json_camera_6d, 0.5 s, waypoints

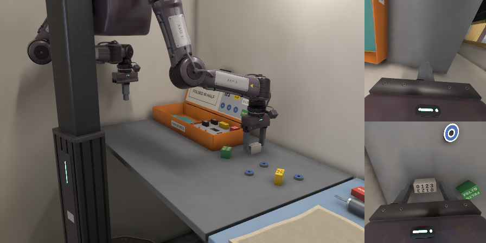R 278 90 1264, 0 96 29, -83 16 -54, 74. L -260 -111 1509, 0 96 29, -76 18 -63, 0. Base. Camera 1278, 1 -96 -29
{"right": {"position": [0.278, 0.090, 1.264], "rotation": [0.565, 0.240, -0.790, -0.825, 0.161, -0.541], "gripper": 0.074}, "left": {"position": [-0.260, -0.111, 1.509], "rotation": [0.655, 0.219, -0.723, -0.755, 0.184, -0.629], "gripper": 0.000}, "base": [0.000, 0.000, 0.000]}

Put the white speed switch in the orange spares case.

{"right": {"position": [0.279, 0.090, 1.264], "rotation": [0.564, 0.253, -0.786, -0.826, 0.159, -0.541], "gripper": 0.066}, "left": {"position": [-0.260, -0.111, 1.509], "rotation": [0.661, 0.222, -0.717, -0.751, 0.190, -0.633], "gripper": 0.003}, "base": [0.000, 0.001, 0.001]}
